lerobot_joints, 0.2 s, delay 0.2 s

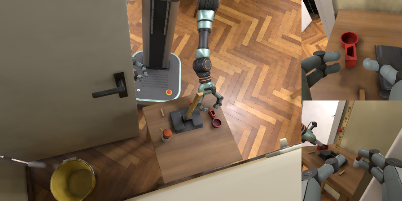R joints -31 0 94 117 -55 -62, 354 -65 165, 68 73 7, 65 -64 41, 24, tips 0 -21 145, 12 20 147, -12 20 146. L joints -21 -2 91 127 24 -28, 457 300 40, 78 31 -54, 38 -93 1, 36, tips 0 27 130, 12 -26 130, -12 -26 131. Torso joints 780. Base. Camera 875 -9 1141, -37 -1 -93, -7 100 2
{"right_j1.pos": -31.5, "right_j2.pos": -0.4, "right_j3.pos": 94.1, "right_j4.pos": 116.8, "right_j5.pos": -55.1, "right_j6.pos": -61.7, "right_grip.pos": 19, "right_thumb_x.pos": 0.0, "right_thumb_y.pos": -21.1, "right_thumb_z.pos": 145.0, "right_index_x.pos": 11.5, "right_index_y.pos": 19.8, "right_index_z.pos": 146.6, "right_middle_x.pos": -11.5, "right_middle_y.pos": 20.0, "right_middle_z.pos": 146.4, "left_j1.pos": -20.6, "left_j2.pos": -1.9, "left_j3.pos": 91.3, "left_j4.pos": 126.5, "left_j5.pos": 23.6, "left_j6.pos": -28.4, "left_grip.pos": 29, "left_thumb_x.pos": 0.0, "left_thumb_y.pos": 27.1, "left_thumb_z.pos": 129.7, "left_index_x.pos": 11.5, "left_index_y.pos": -25.8, "left_index_z.pos": 130.4, "left_middle_x.pos": -11.5, "left_middle_y.pos": -26.3, "left_middle_z.pos": 130.8, "t1.pos": 780.4, "forward.pos": 0.0, "left.pos": 0.0, "turn_left.pos": 0.0}

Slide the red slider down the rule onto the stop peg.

{"right_j1.pos": -31.5, "right_j2.pos": -0.4, "right_j3.pos": 94.1, "right_j4.pos": 116.8, "right_j5.pos": -55.1, "right_j6.pos": -61.7, "right_grip.pos": 19, "right_thumb_x.pos": 0.0, "right_thumb_y.pos": -20.6, "right_thumb_z.pos": 145.2, "right_index_x.pos": 11.5, "right_index_y.pos": 20.7, "right_index_z.pos": 147.0, "right_middle_x.pos": -11.5, "right_middle_y.pos": 20.3, "right_middle_z.pos": 146.0, "left_j1.pos": -14.4, "left_j2.pos": -2.2, "left_j3.pos": 85.0, "left_j4.pos": 126.4, "left_j5.pos": 28.5, "left_j6.pos": -26.4, "left_grip.pos": 29, "left_thumb_x.pos": 0.0, "left_thumb_y.pos": 27.2, "left_thumb_z.pos": 129.6, "left_index_x.pos": 11.5, "left_index_y.pos": -25.9, "left_index_z.pos": 130.3, "left_middle_x.pos": -11.5, "left_middle_y.pos": -26.7, "left_middle_z.pos": 130.8, "t1.pos": 780.4, "forward.pos": 0.0, "left.pos": 0.0, "turn_left.pos": 0.0}
